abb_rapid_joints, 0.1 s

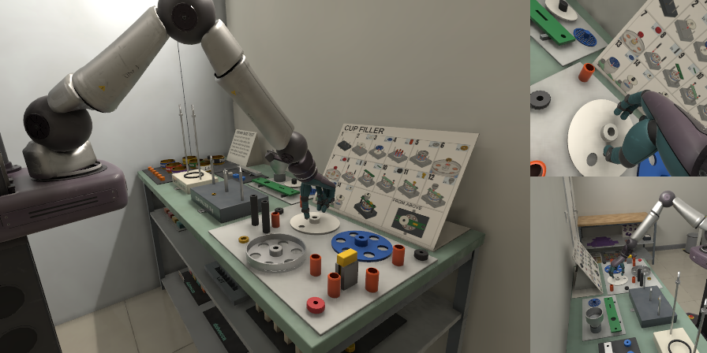R joints 50 59 24 89 33 8 -75, 587 -251 47, 0 0 -100, 100 3 0, 53, tips 15 13 124, 24 81 125, 6 81 125, -10 40 66, -22 39 60. Torso joints 686. Base. Camera -37 -737 382, 64 71 -28, 73 -68 -5
MoveAbsJ [49.6,58.5,23.6,88.7,33.1,8.2,-75.0], vmax, fine, tool0;
g_MoveTo 53.3;
Set_thumb [15.1,12.8,124.0];
Set_index [23.5,81.2,125.4];
Set_middle [6.5,80.9,124.8];
Set_ring [-9.7,40.5,65.9];
Set_little [-21.7,39.2,59.6];
Set_torso [686.4];
Set_base [0.0,0.0,0.0];

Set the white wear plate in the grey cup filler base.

MoveAbsJ [50.0,59.7,24.2,88.5,32.8,7.4,-75.5], vmax, fine, tool0;
g_MoveTo 46.8;
Set_thumb [15.1,18.8,124.0];
Set_index [23.5,76.2,125.4];
Set_middle [6.5,76.9,124.8];
Set_ring [-9.7,40.5,66.0];
Set_little [-21.5,39.3,59.7];
